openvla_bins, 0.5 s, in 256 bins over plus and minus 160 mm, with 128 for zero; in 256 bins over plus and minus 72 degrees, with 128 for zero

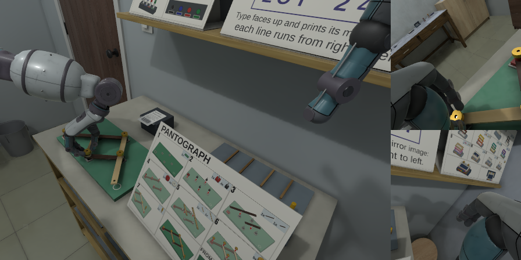R 187 -21 199, -5 82 57, 100 0 9, 119, tips 21 -14 152, 30 130 154, 6 130 155. L -408 70 795, -6 82 58, 85 -26 45, 16, tips 22 -39 153, 33 -75 154, 9 -76 155. Base. Camera 609, 6 -81 -58

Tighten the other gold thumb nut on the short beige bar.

128 128 128 128 128 128 255 128 128 128 128 128 128 128 128 128 127 128 128 131 94 103 40 130 137 131 128 124 129 128 123 130 128 128 128
